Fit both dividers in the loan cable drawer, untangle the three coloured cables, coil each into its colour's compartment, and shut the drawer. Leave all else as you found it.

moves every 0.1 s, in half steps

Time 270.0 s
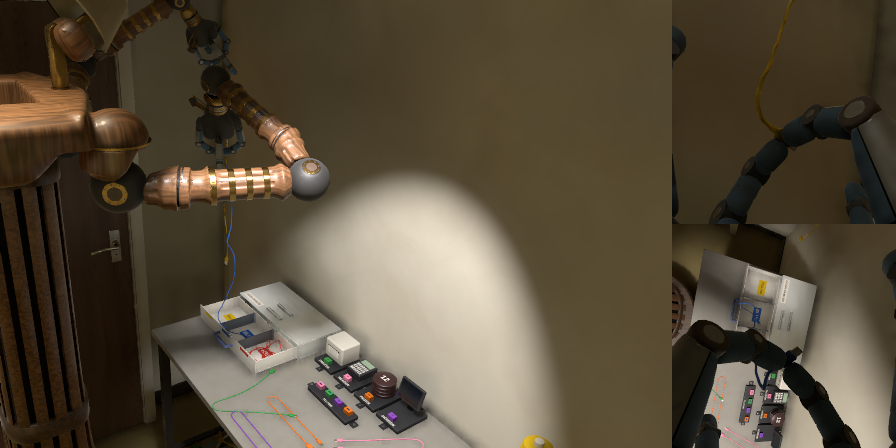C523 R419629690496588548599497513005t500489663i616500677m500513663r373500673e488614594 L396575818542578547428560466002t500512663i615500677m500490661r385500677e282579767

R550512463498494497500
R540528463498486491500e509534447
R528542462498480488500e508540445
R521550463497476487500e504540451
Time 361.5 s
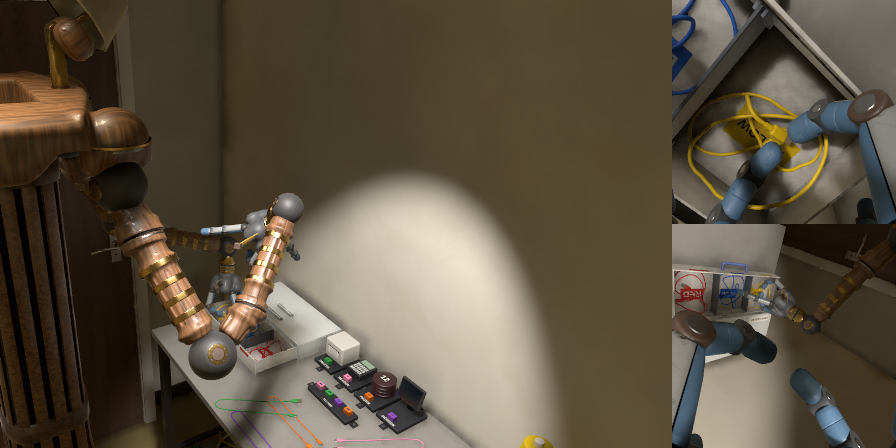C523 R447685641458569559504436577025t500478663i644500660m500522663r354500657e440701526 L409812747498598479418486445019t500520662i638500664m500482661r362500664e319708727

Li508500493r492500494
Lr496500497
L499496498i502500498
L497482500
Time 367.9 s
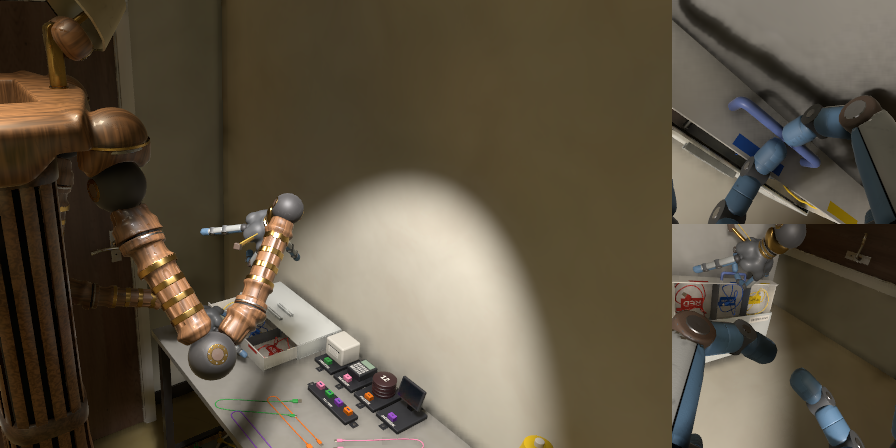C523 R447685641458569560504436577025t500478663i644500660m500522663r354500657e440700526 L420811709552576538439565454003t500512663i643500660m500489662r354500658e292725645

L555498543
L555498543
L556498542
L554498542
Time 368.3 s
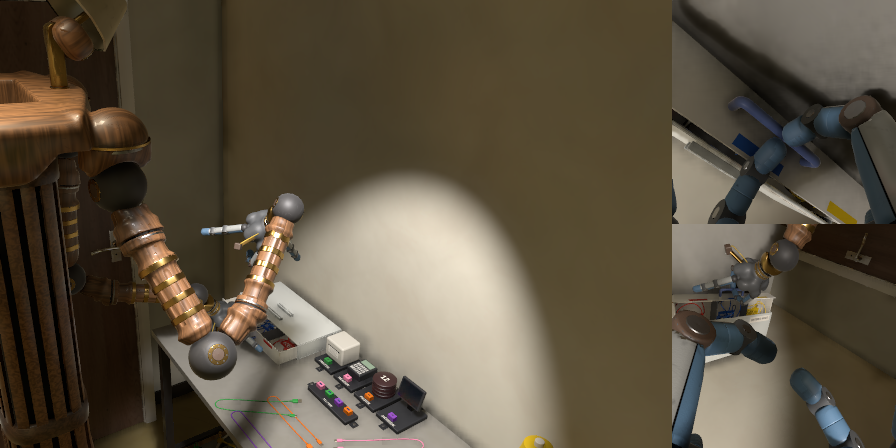C523 R447685641458569560504436577025t500478663i644500660m500522663r354500657e440700526 L433811719552576538439565454003t500512663i643500660m500489662r354500658e303727655

L551498538m500497502
L546498535
L534498527t500499499m499497502
L523498520
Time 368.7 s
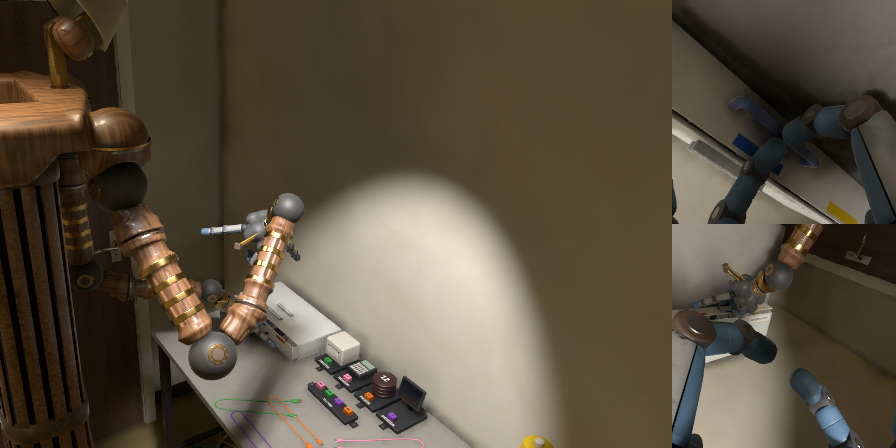C523 R447685641458569560504436577025t500478663i644500660m500522663r354500657e440700526 L443811726552576538439564454003t500512663i643500660m500489662r354500658e313727664

L518498516
L517498515
L510500510m499496503
hold
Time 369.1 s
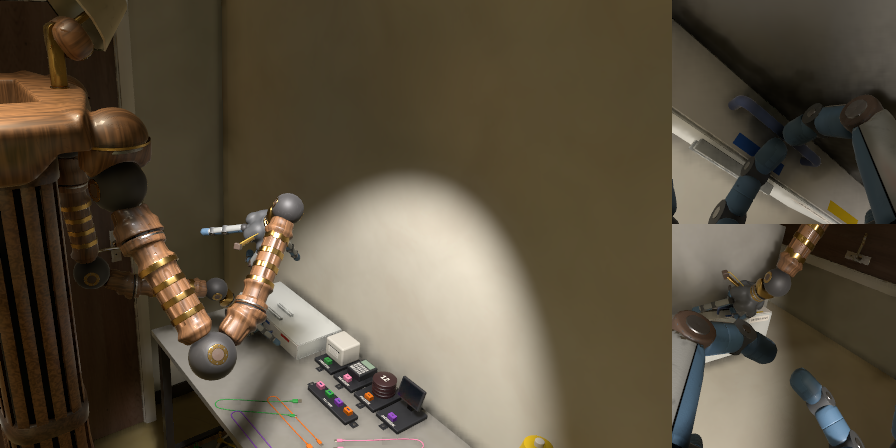C523 R447685641458569560504436577025t500478663i644500660m500522663r354500657e440700526 L446811729552576538439564454004t500513663i643500660m500490662r354500658e316727667

hold
hold
Lt500498499
L494496499m500495503
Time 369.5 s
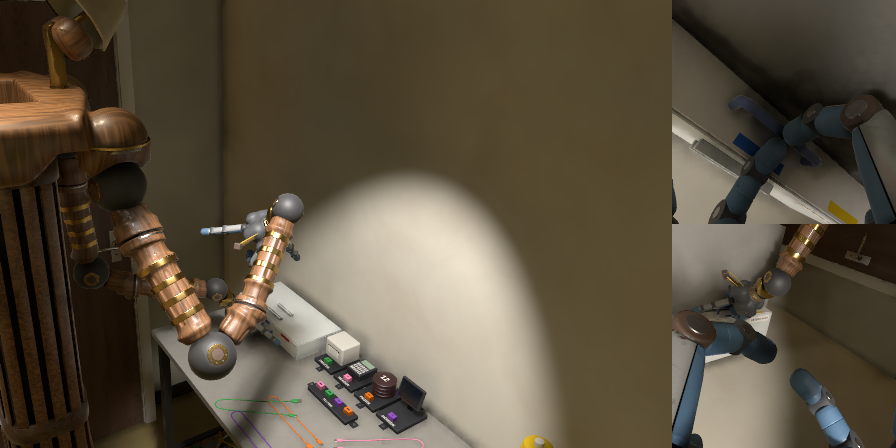C523 R447685641458569560504436577025t500478663i644500660m500522663r354500657e440700526 L446811729552576538439565454004t500513663i643500660m500489662r354500658e316727667

L481488489t500497499
L460478476m500498501
L440466463t500500501m500502498
L427454463t500507501m500497498
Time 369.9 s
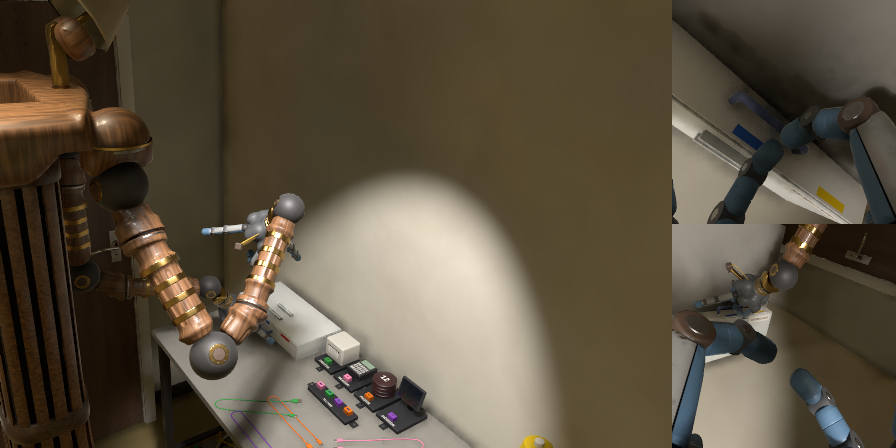C523 R448685641458568559504436577025t500478663i644500660m500522663r354500657e440700526 L439806724552577538439564454005t500510662i643500660m500485665r354500658e308727659

L420442474t500513500m500492498
L418436486t500517500m500485500
L419432495t500517501m500483501
L422430501t500515505m500481508
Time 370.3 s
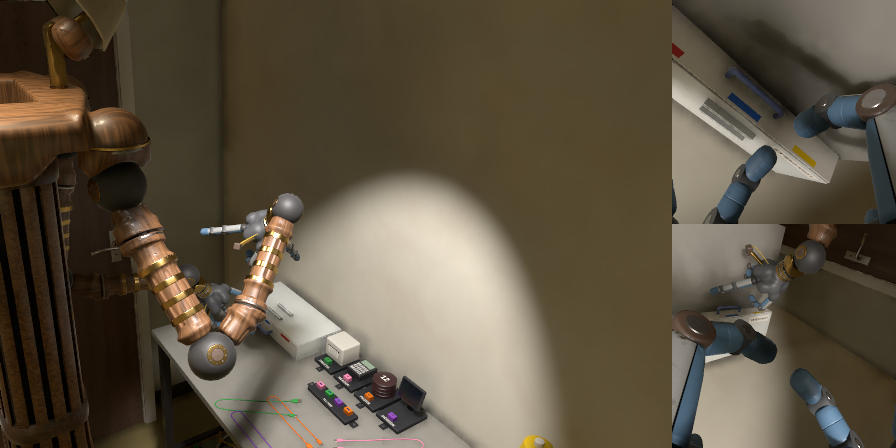C523 R447685641458568560504436577025t500478663i644500660m500522663r354500657e440700526 L422792719552577538439564454035t500528663i643500660m500473663r354500658e293725646

L420430502t500512508
L419430501t500507506
L419428501t500504504
L423430500t500503503
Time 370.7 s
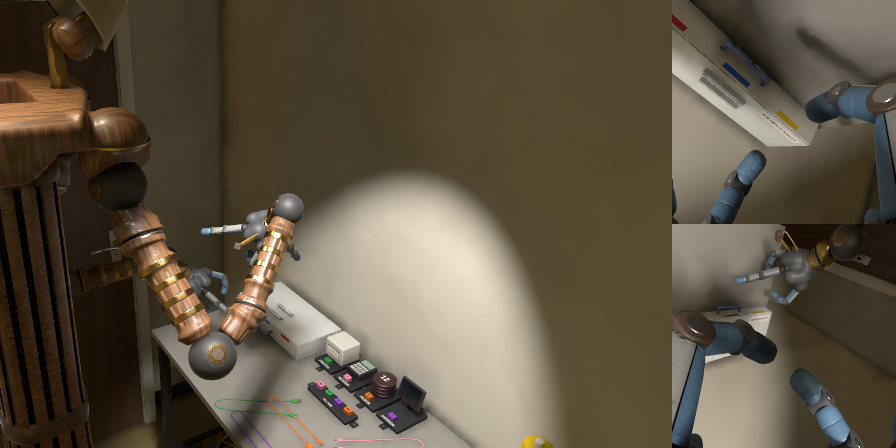C523 R447685641458568560504436577025t500478663i644500660m500522663r354500657e440700526 L405777719552577538439564454059t500540671i643500660m500460670r354500658e280720637

L429436501t500501501
L443450502t500499499
L458464502
L474478503
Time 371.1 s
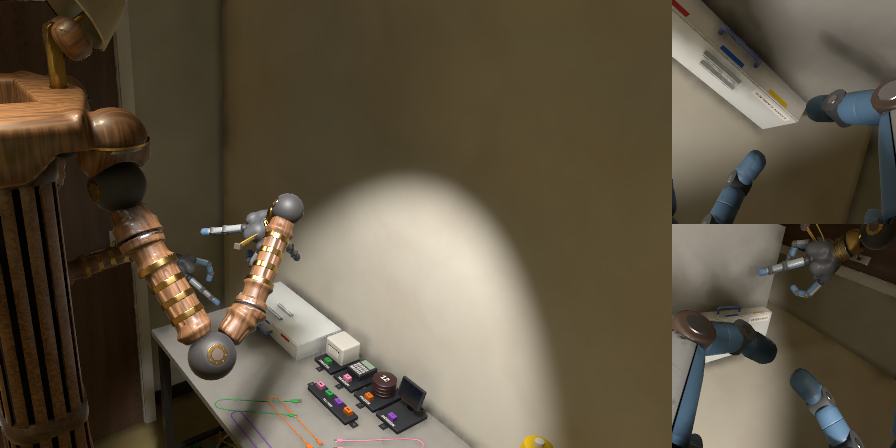C523 R447685641458568560504436577025t500478663i644500660m500522663r354500657e440700526 L393765719552577538439564454059t500540671i643500660m500460670r354500658e272716631

hold
hold
L497500500
hold
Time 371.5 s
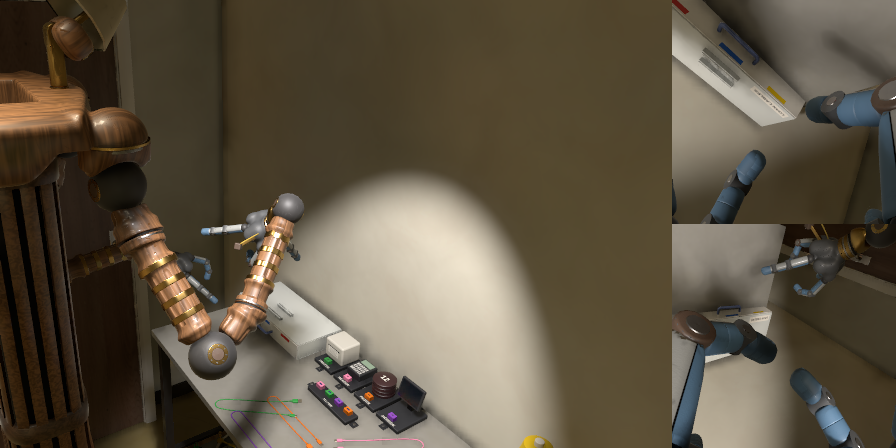C523 R447685641458569560504436577025t500478663i644500660m500522663r354500657e440700526 L391764719552577538439564454059t500539671i643500660m500460670r354500658e271716631

hold
hold
hold
hold
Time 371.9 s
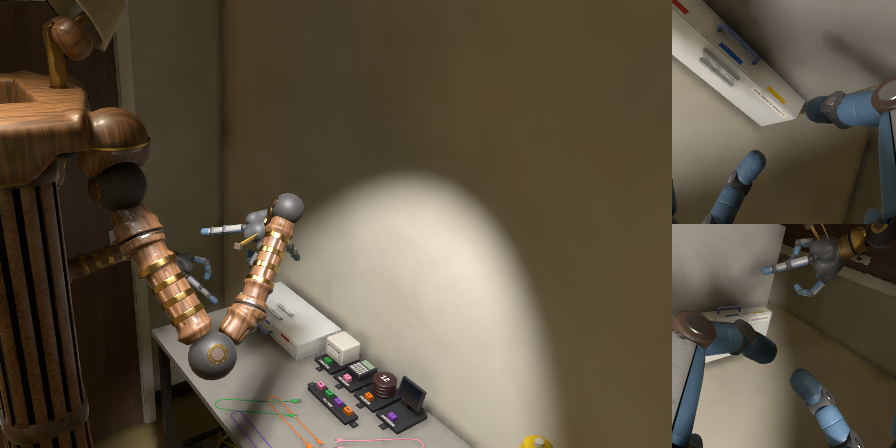C523 R447685641458569560504436577025t500478663i644500660m500522663r354500657e440700526 L391764719552577538439564454059t500539671i643500660m500460670r354500658e271716631

done
